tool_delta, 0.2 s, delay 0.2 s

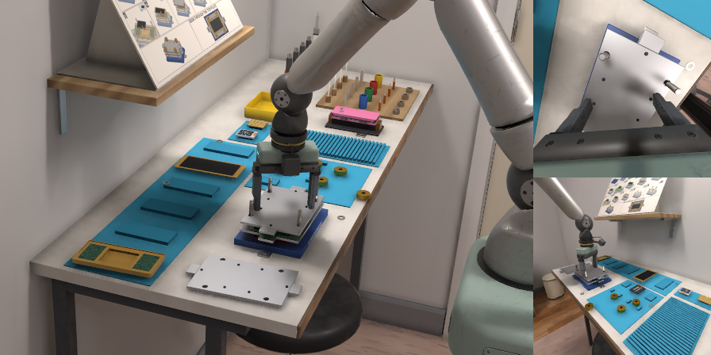R 74 782 1527, 0 100 -1, 98 0 18, 96. Camera 839, 2 43 90, 100 -5 0

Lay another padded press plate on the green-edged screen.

R500500496500500498514
